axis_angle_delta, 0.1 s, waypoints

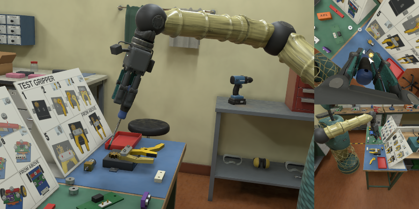R 675 191 234, 18 24 -95, 90 -42 7, 31. Base. Camera -104 725 428, 74 -63 -22, -64 -77 6

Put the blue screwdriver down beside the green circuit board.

position: -2.4 -0.5 -0.8; rotation: 0.75 -0.38 -0.54 14.3; gripper: 0.0
base: 0.0 0.0 0.0
